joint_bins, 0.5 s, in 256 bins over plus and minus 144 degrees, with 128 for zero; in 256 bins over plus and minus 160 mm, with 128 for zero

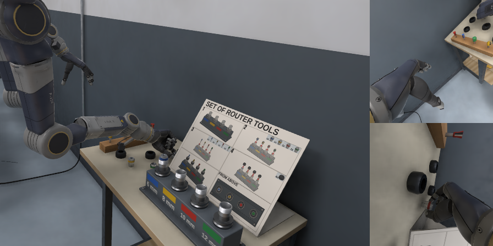R joints -17 14 -2 65 -48 -30 -7, 600 -139 28, 51 -60 -61, 76 65 0, 11, tips 15 27 124, 15 64 126, 6 43 74, -10 40 66, -22 39 60. L joints 19 15 24 120 25 -109 -41, 383 340 219, 0 0 -100, -98 19 0, 96, tips 15 12 123, 21 -106 124, 4 -106 125, -13 -107 122, -28 -104 102. Torso joints 680. Base. Camera -28 -929 529, 61 72 -34, 78 -61 11

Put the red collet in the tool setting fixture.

128 128 128 128 128 128 128 0 129 138 125 130 120 125 128 128 125 128 128 125 129 128 126 128 128 128 128 128 128 128 255 128 128 128 128 128 128 128 128 128 128 128 128 128 128 128 128 128 128 128
